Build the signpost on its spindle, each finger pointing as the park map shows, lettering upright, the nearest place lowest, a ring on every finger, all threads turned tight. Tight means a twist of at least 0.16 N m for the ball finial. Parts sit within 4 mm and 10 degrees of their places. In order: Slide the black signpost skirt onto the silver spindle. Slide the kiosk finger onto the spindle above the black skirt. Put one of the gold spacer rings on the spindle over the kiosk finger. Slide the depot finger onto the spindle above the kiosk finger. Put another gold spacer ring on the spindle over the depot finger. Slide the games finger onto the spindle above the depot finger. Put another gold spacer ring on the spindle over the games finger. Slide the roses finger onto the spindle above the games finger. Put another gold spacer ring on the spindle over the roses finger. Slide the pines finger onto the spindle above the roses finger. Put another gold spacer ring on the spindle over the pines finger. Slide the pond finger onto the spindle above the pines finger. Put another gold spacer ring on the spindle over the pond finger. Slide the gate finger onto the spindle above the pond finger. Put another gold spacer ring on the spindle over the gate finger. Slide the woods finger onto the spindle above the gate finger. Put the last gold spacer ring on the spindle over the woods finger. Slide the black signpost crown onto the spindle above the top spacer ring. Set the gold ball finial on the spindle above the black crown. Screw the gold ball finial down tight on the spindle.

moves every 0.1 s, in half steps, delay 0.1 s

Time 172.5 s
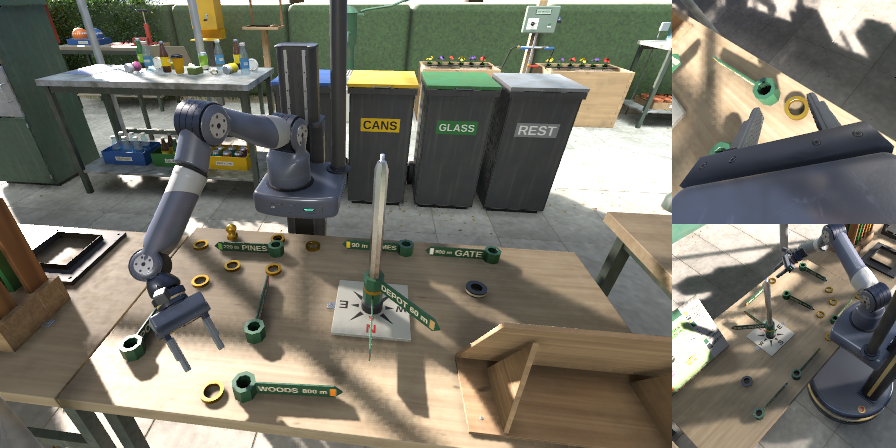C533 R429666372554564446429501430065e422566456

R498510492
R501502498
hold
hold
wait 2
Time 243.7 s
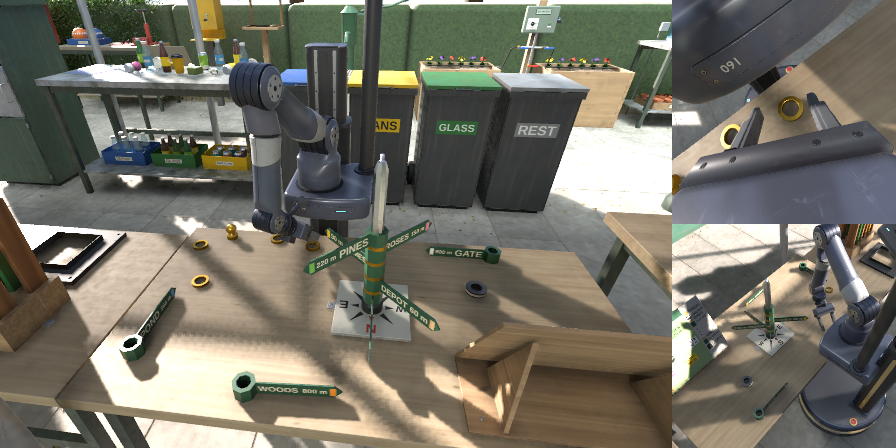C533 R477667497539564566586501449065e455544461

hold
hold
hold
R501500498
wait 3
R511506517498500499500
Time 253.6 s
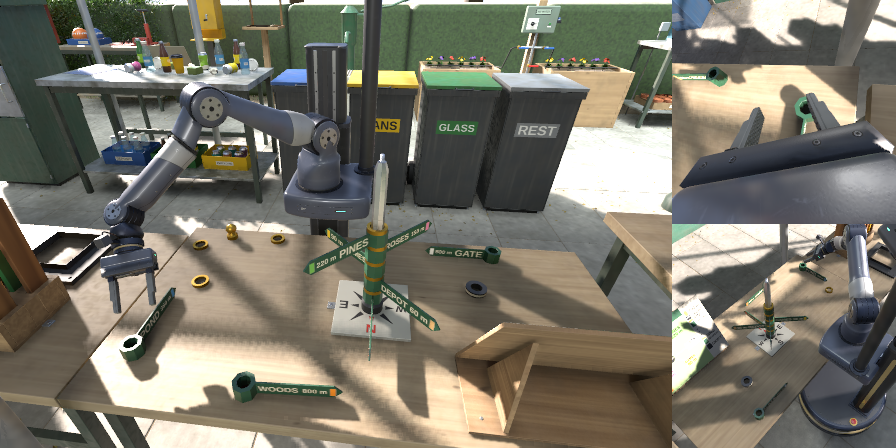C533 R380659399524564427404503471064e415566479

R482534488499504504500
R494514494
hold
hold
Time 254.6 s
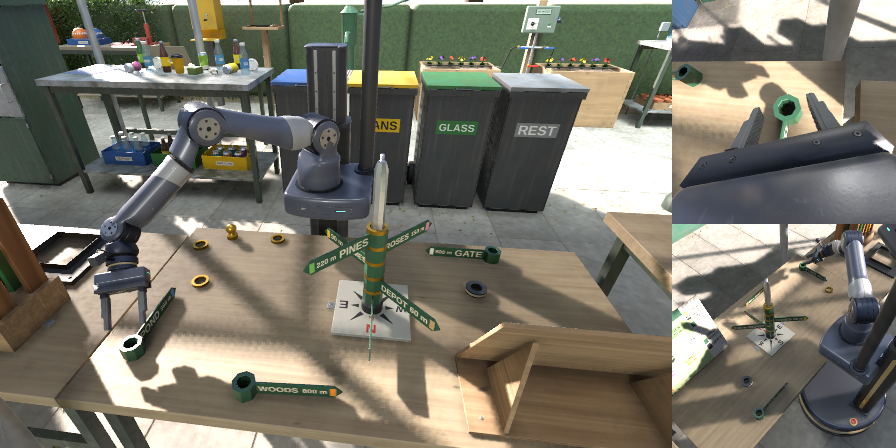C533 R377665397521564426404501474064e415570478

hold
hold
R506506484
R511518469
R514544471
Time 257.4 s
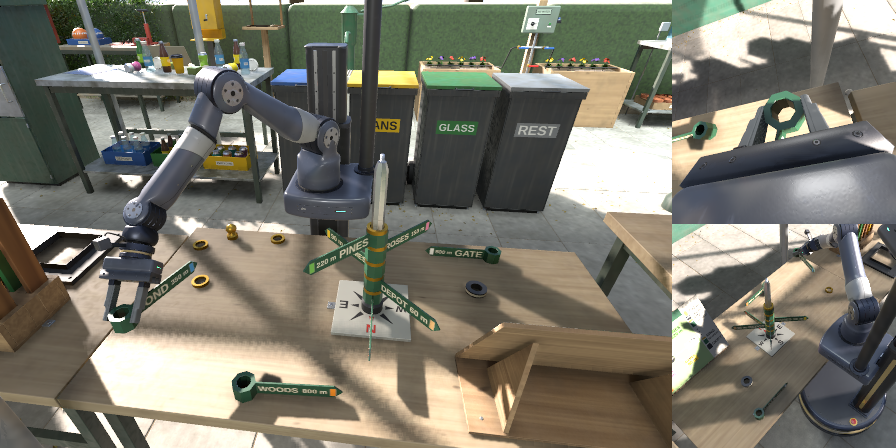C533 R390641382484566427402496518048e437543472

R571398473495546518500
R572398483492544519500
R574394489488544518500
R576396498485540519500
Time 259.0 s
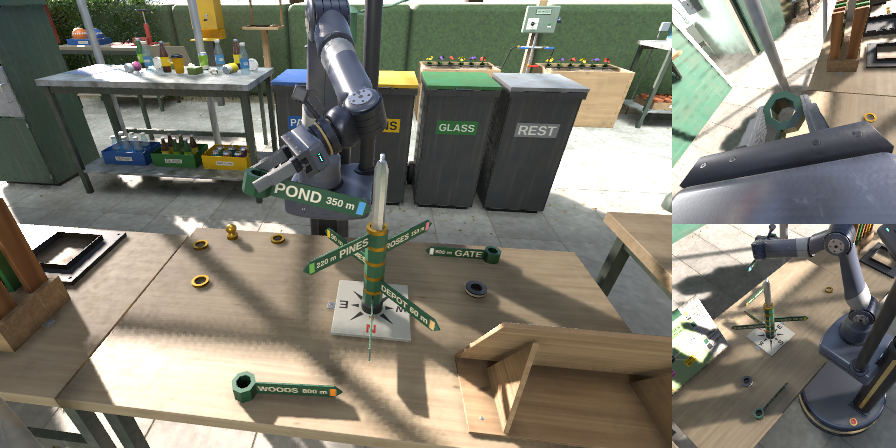C533 R468569398415542468466503594048e496513492

R617476551499510483500
R617482556502508482500
R616486560504506483500
R612490563506502484500
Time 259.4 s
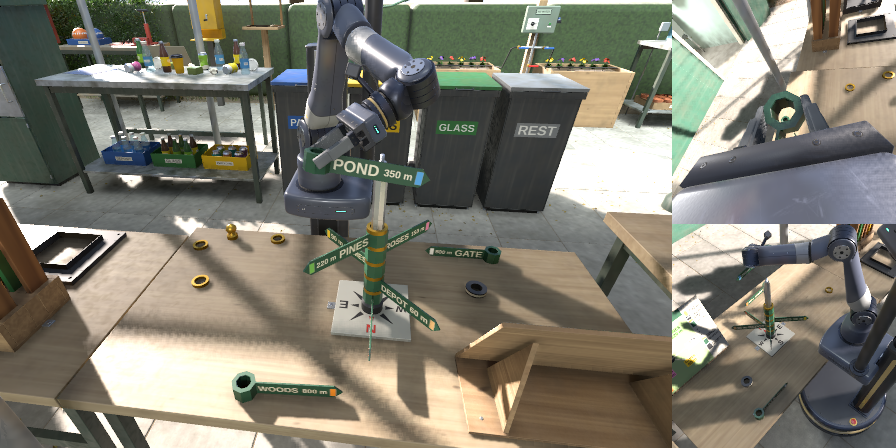C533 R494566411419553475473505596048e503512498

R608492565510500485500
R598492563511500488500
R583496555509500489500
R560498540506498492500
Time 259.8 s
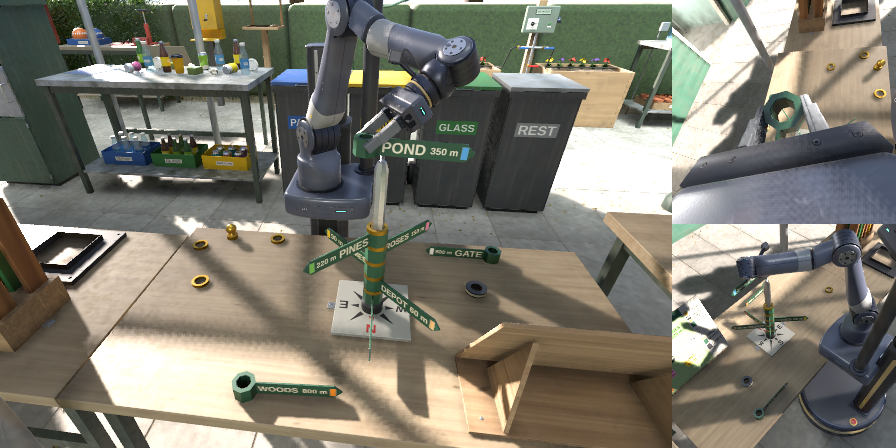C533 R516564425424562479474501597048e508512502

R534498525503498495500
R515496510502500497500
hold
hold
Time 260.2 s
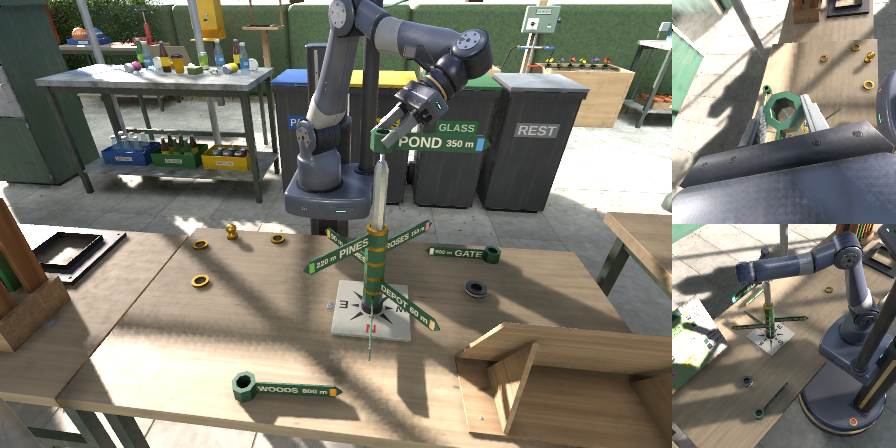C533 R521564428426564480474499596048e509512503

hold
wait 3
R496498502
R494500501
hold
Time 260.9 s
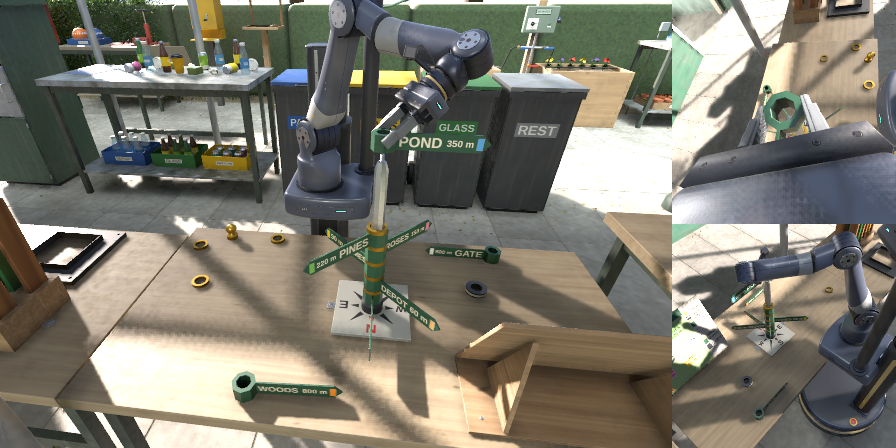C533 R520565428426564480473499596048e509512503

hold
R499496502
hold
R499506502
R501522503
R501538503
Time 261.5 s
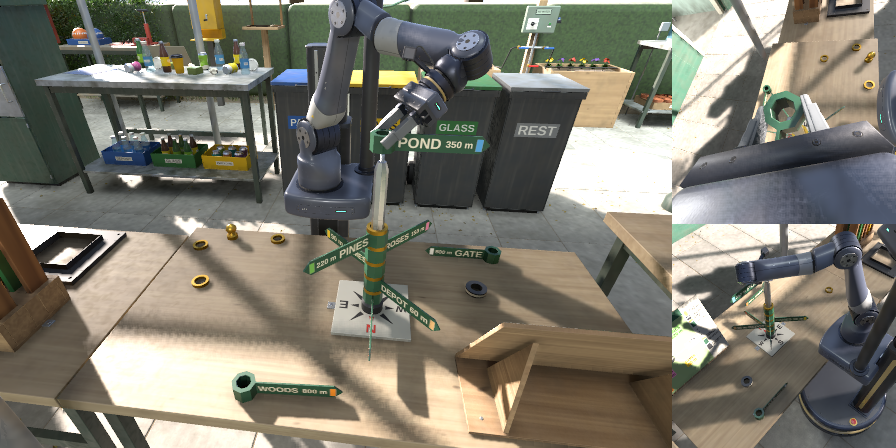C533 R520566428426564480473499596048e510512502

R502548501
R499558502
R499568502
R499580502
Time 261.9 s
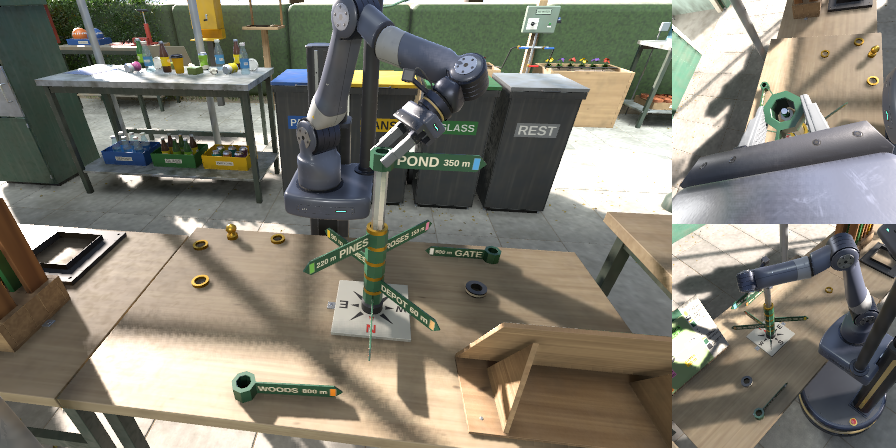C533 R520578428426564480473499596048e512513500

R499600502
R499608502
R498604503
R499582502
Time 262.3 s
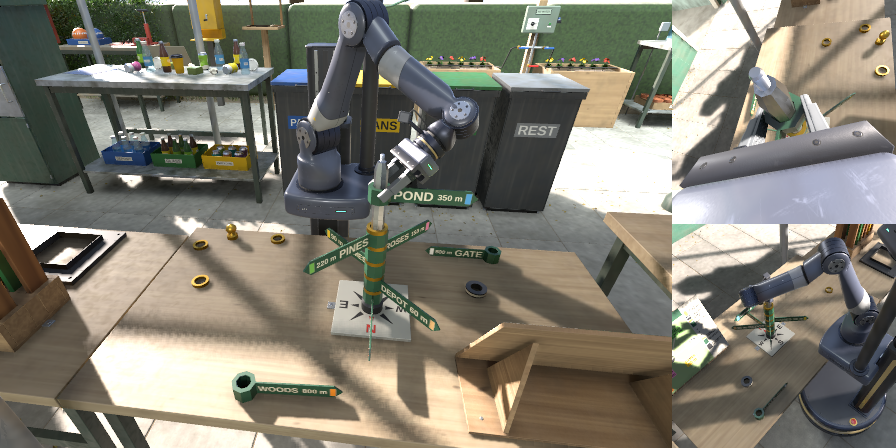C533 R520600428425564480474499596048e518519493

R499554502
R499528502498500499514
R498510503
hold
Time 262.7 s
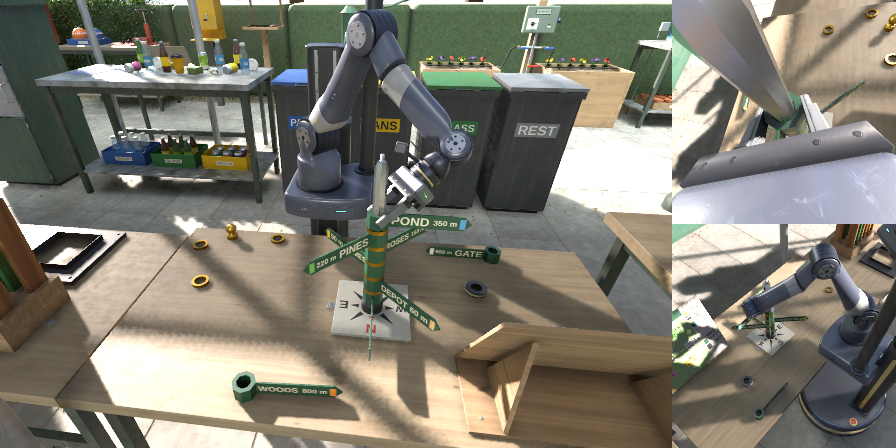C533 R520611428426564480473500596054e520521490

R499498502
hold
hold
R509484504
R523468508
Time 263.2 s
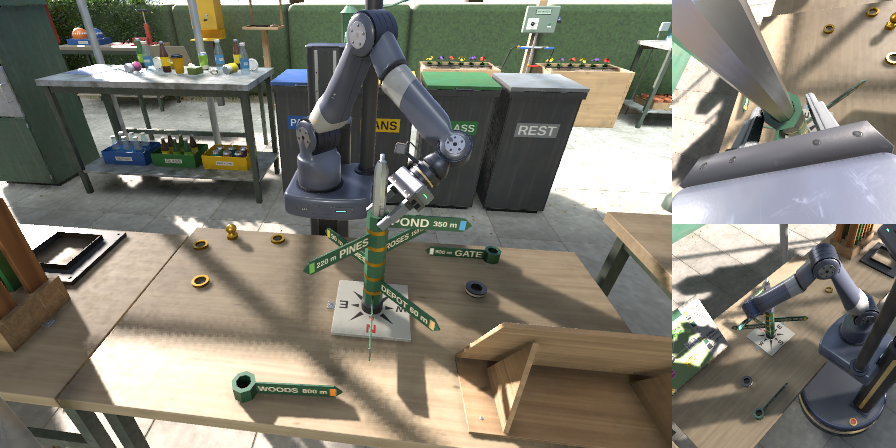C533 R520611428426564480474500596062e520521491

R543454514
R555448522
R544456546500494500500
R517472569498488499503
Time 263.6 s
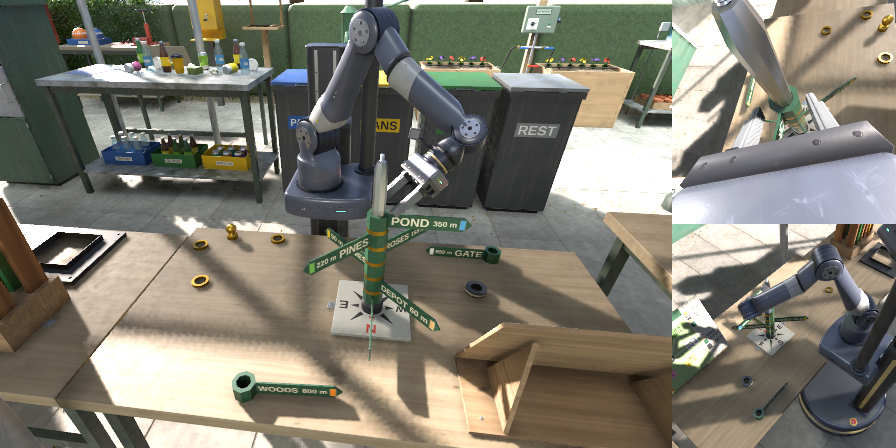C533 R531601432426564479473500596062e522519496

R480492578499488502500
R450510572501492506500
R417526553504500512500
R389538537506506516500
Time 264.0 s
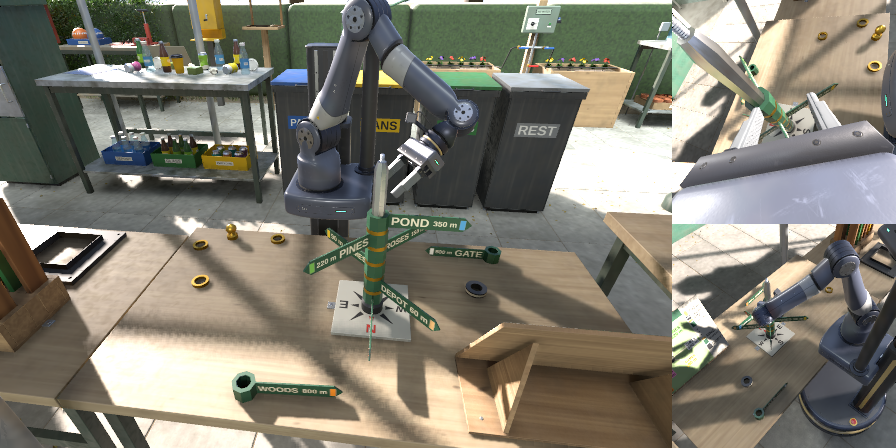C533 R525601447426562473466499594065e515513506

R376544523508512520500
R376542513510514521500
R375540508512516522500
R375540508510518521500
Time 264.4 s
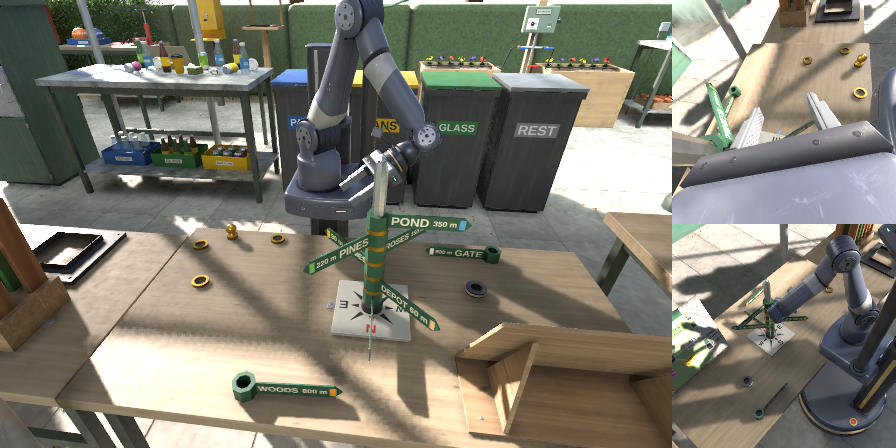C533 R498610452416551484474489596065e512514499

R372540508511518519500
R372540508513516516500
R376542509511516512500
R378546510509516511500
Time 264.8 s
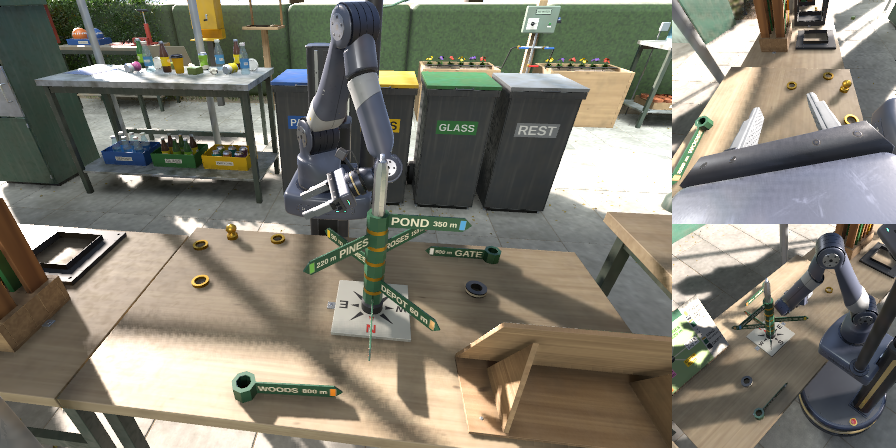C533 R471619454408540499489477597065e507520484

R382552508506514506500
R383558506504514501500
R387564504501514496500
R388570502494514491500
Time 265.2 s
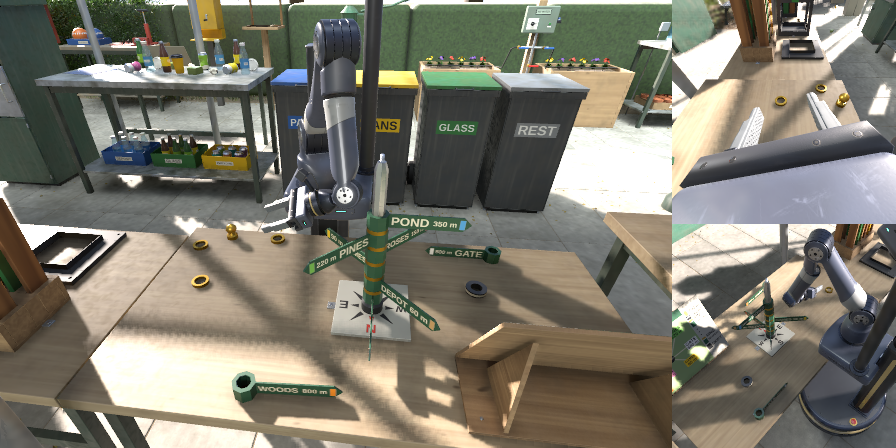C533 R445631456408537511501473596065e493528469

R393576498487516487500
R397582496482518483500
R400586496479520481500
R404586496476522479500
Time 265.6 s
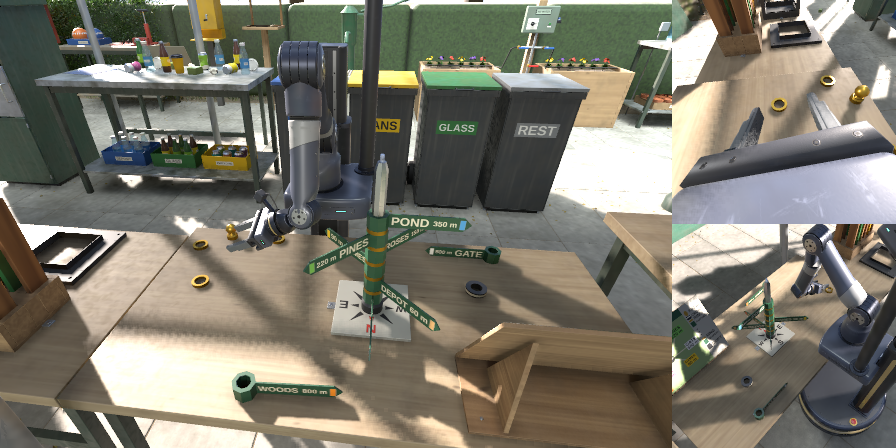C533 R423648456414548519511481598065e473538461

R412582499474520481500
R423570500475518483500
R445550499481514489500
R467528499487510494500
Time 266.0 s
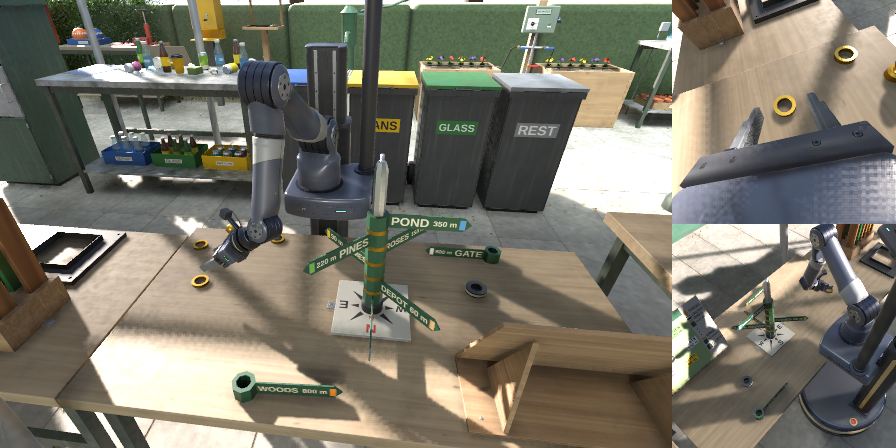C533 R405664456425562522525496597065e455546460

R486512500
hold
hold
hold
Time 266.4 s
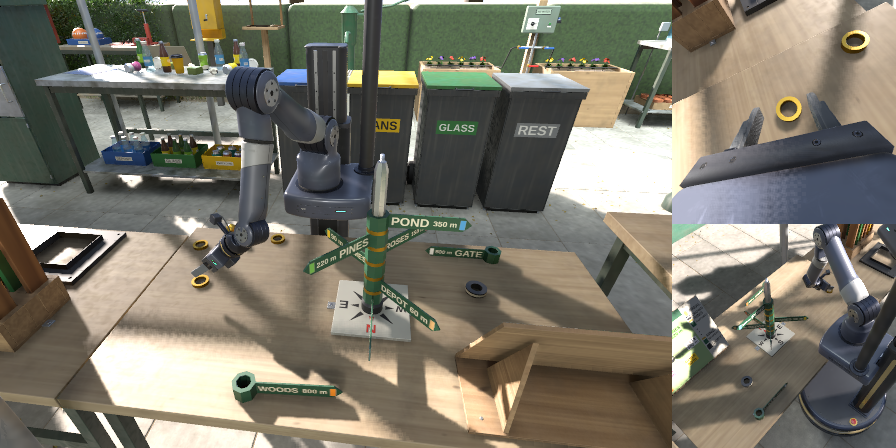C533 R402667456426564522527499596065e453547460

hold
hold
R502500501
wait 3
R484506506498500499500
R467516509
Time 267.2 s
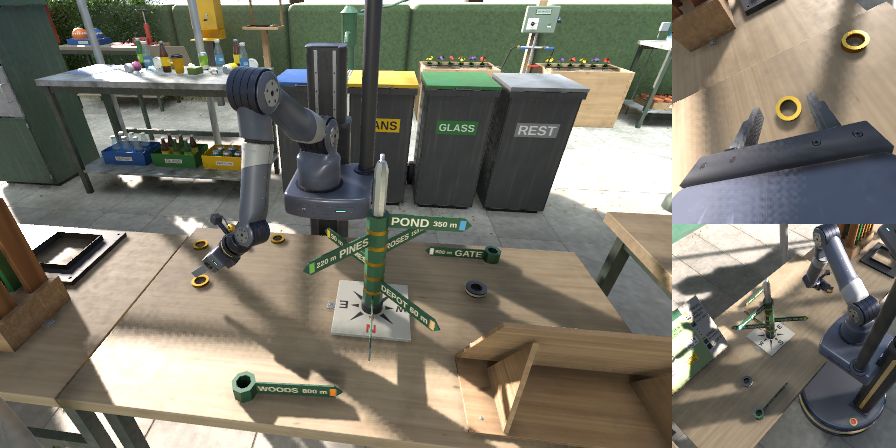C533 R401668456426564521527499596065e452547460

R470542509
R482564505
R492558504
R499538502
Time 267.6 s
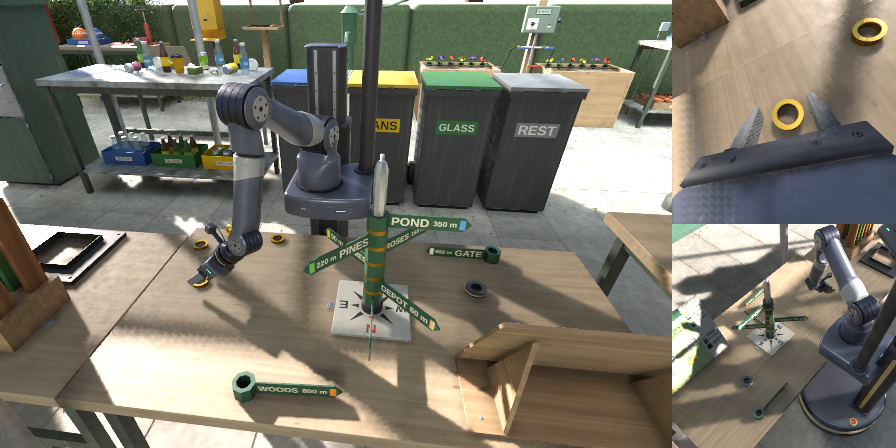C533 R397679457427565521527499596065e446557457

R500518500
hold
hold
R502498501500500500472
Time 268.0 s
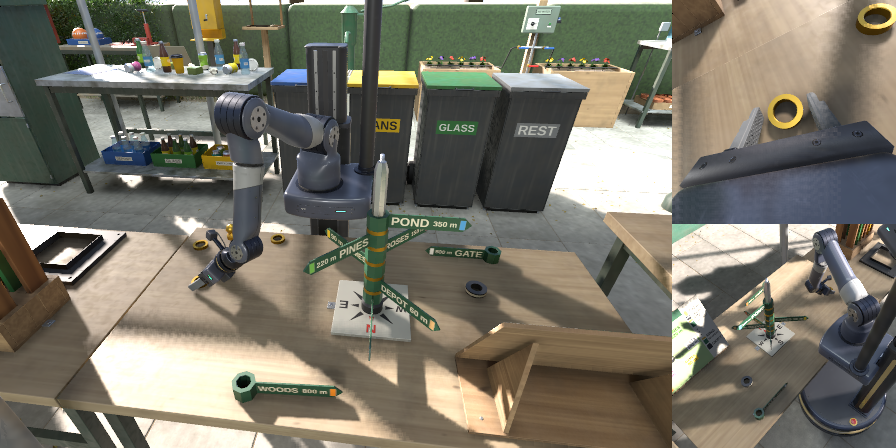C533 R397681457427565521527500596065e446559457

hold
hold
R499498502
hold
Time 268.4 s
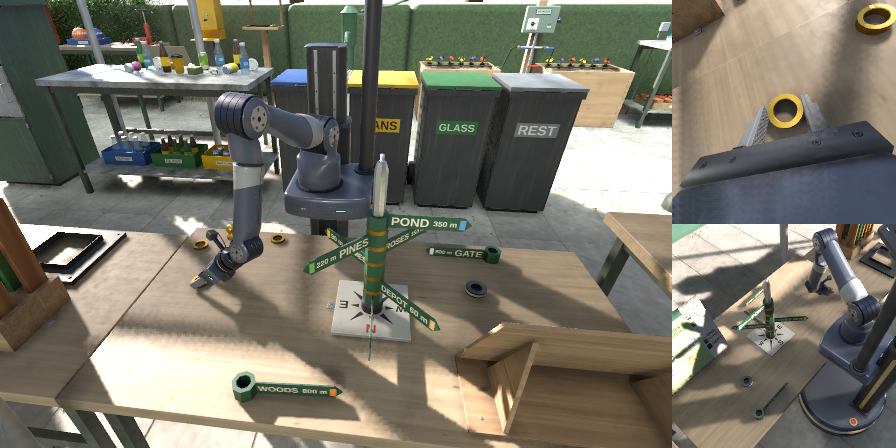C533 R397681457427564521527499596049e446559457

hold
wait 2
R502482501
R502462501
R508436496500498500500
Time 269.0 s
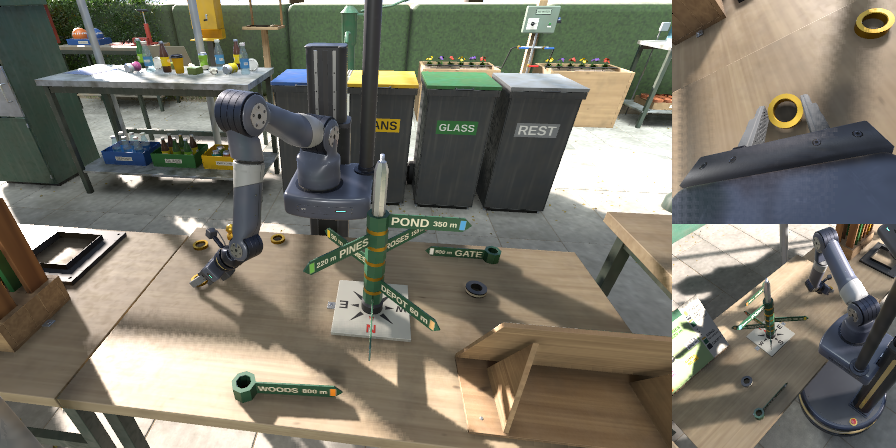C533 R397677457427565521527500596049e447556458

R515416488500494500500
R534402474500486500500
R552398465502480501500
R564400458502476501500
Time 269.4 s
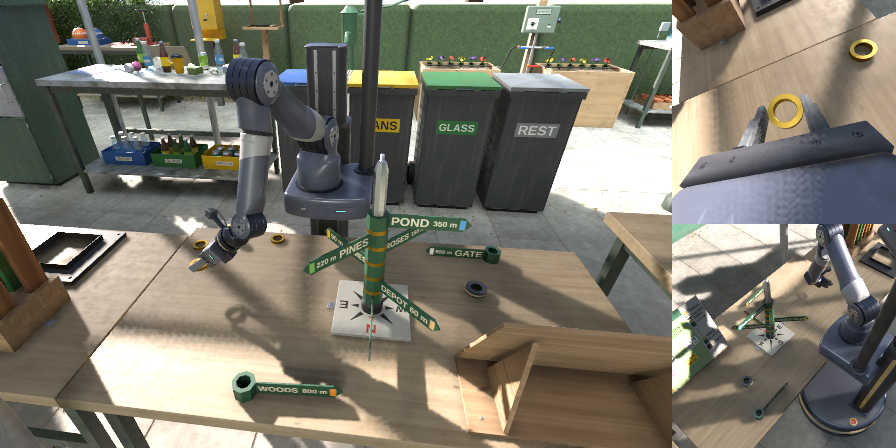C533 R404657452425564514518499598049e457538465

R568402459502474501500
R572406461502472501500
R574406461502470501500
R579408461502468501500
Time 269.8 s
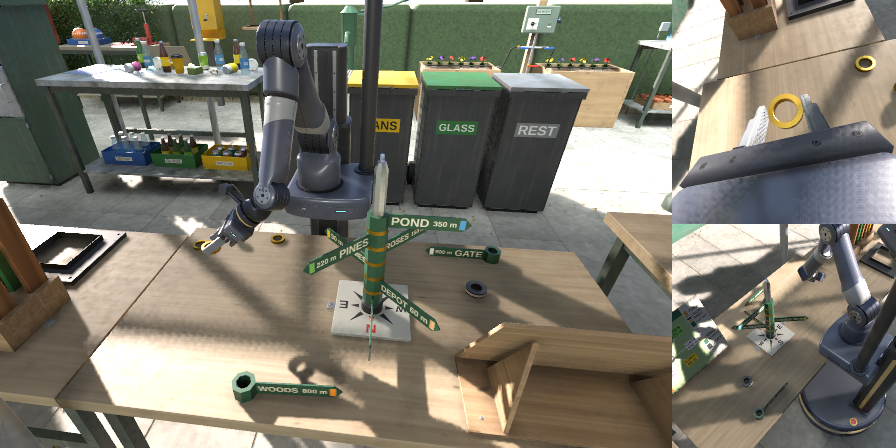C533 R420636442423564498496498600049e473522478

R580410462502466501500
R583412462502464501500
R585414463500464500500
R588414462499462502500
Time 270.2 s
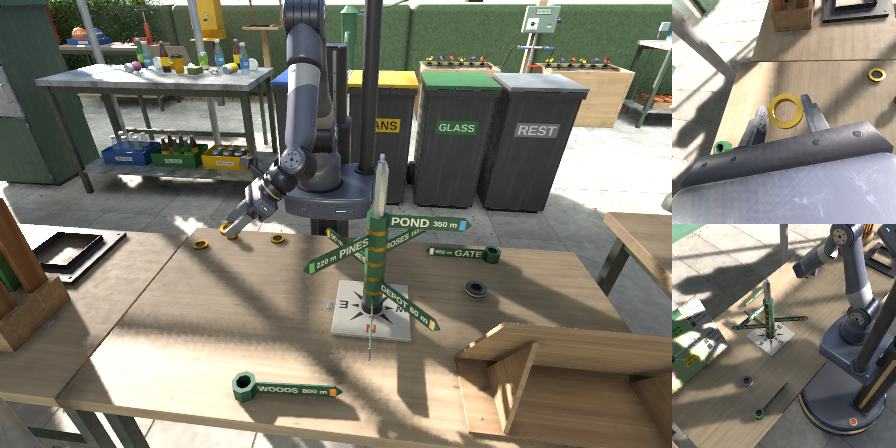C533 R438617434426563478470497595049e483511496

R590416466499462502500
R593418468498460499500
R595418469497458498500
R595418472496458499500
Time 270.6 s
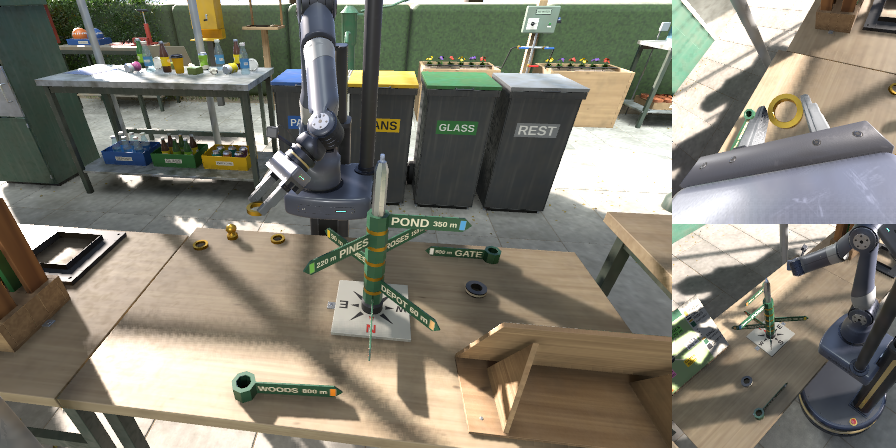C533 R459599427436563456443498582049e487505515

R598420476496458499500
R601420478497456498500
R605422483497456498500
R608426490497454498500
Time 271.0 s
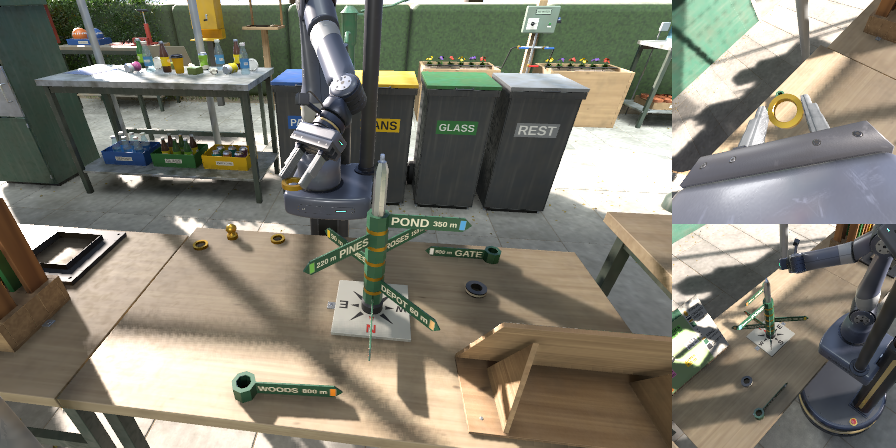C533 R481581422454562437419500559049e485503530

R610430497497452498500
R616436503498450499500
R617448508501448498500
R614468513504452498500
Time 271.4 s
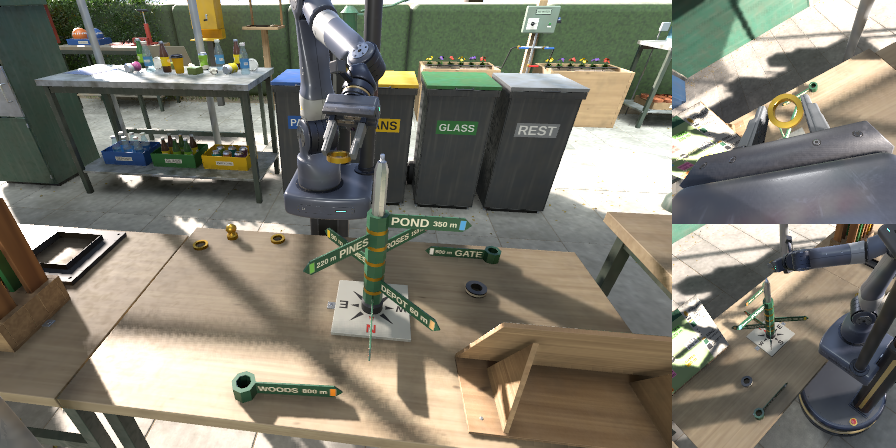C533 R507568423480562424403501526049e481504539

R599486518506458499500
R568498514506470499500
R539504509504482501500
R519506503
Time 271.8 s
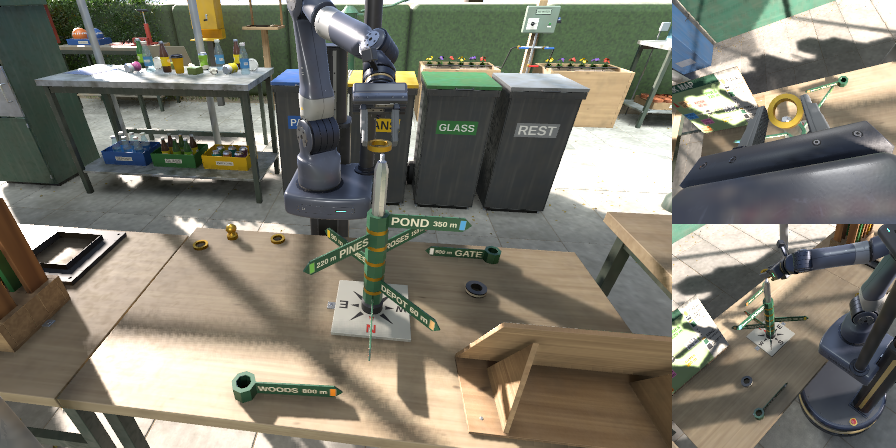C533 R523566426498565424400501503049e479504539

hold
R498500499501498498500
hold
R497500501500500500500
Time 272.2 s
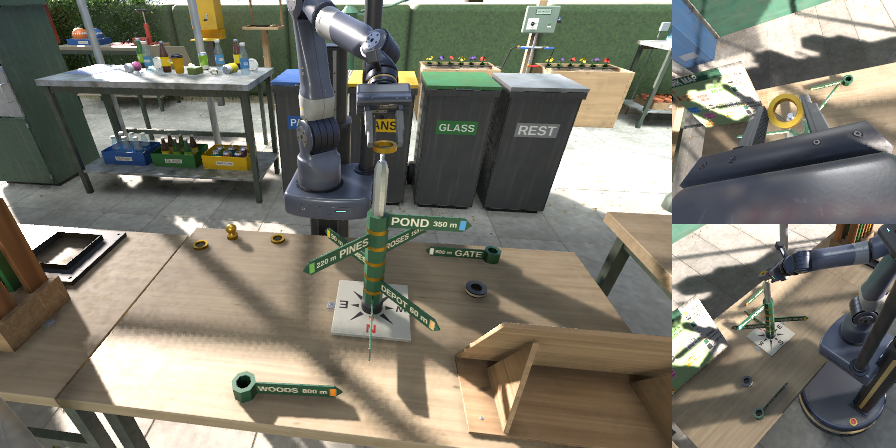C533 R524567426500565424400501501049e480504539

R497500501
hold
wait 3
R496500499
hold
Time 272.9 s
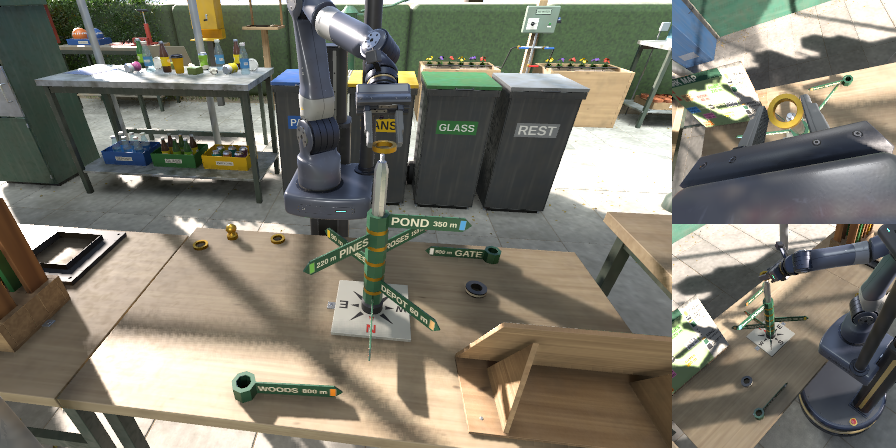C533 R523567426500565424400501501049e480504539

hold
hold
R499512502
R496526502499500502500
R496542502
